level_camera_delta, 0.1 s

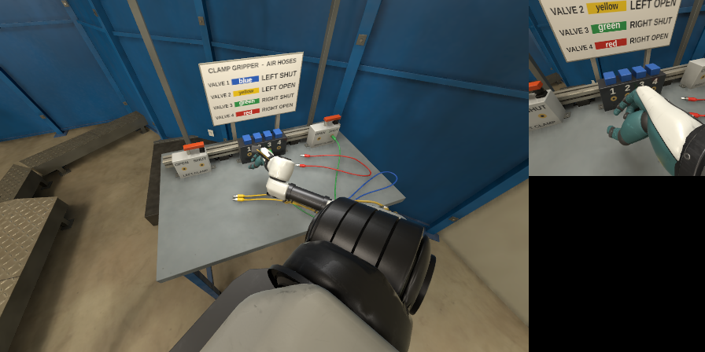R -53 569 564, -63 74 23, 24 -9 97, 13, tips 15 27 125, 15 66 126, 7 44 74, -10 40 66, -22 39 60. Base. Head -48 49. Camera 688, 0 76 65, 100 0 0

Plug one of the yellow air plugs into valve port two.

R493512471507499501501t500500500i500500500m499500500r500500500l500500500 B500500500
